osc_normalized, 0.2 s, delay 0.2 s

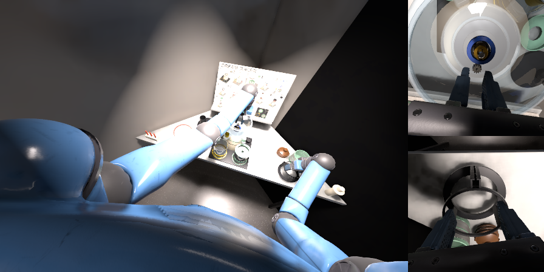R 526 -380 877, 20 4 -98, -17 99 0, 70. L 682 -12 997, 2 0 -100, 0 100 0, 24. Base. Camera 99 22 1643, 53 18 -83, 32 -95 0

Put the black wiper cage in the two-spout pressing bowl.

[0.000, 0.002, 0.105, 0.000, 0.000, 0.000, -0.57, 0.000, 0.000, 0.106, 0.000, 0.000, 0.000, 0.49, 0.000, 0.000, 0.000]
